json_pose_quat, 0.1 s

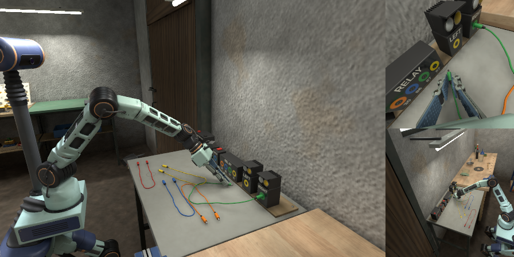R 693 -167 23, 54 -38 -75, -58 -81 0, 11. Base. Camera 250 -970 559, 33 89 -30, 93 -36 -3
{"arm": {"position": [0.693, -0.167, 0.023], "rotation": [0.108, 0.891, -0.285, 0.337], "gripper": 0.011}, "base": [0.000, 0.000, 0.000]}

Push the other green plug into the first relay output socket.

{"arm": {"position": [0.683, -0.161, 0.043], "rotation": [0.105, 0.894, -0.277, 0.338], "gripper": 0.000}, "base": [0.000, 0.000, 0.001]}
